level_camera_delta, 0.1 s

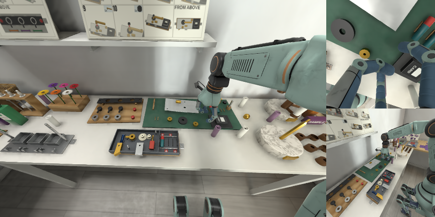R 194 406 366, -5 100 2, 100 5 -4, 53, tips 0 17 122, 37 22 147, -37 22 147. Base. Head 3 45. Camera 468, 0 71 70, 100 0 0

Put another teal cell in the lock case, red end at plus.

R534505532500500499500t500500498i500500500m500500500 B500500500
